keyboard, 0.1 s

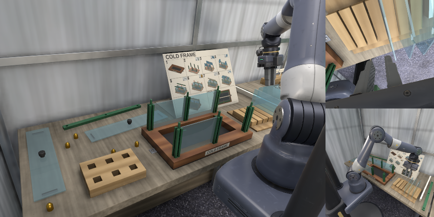R 499 320 925, 13 95 -26, 89 0 45, 20. Base. Camera 504, 3 46 89, 100 -6 0

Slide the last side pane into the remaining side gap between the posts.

> d7 f4 w2
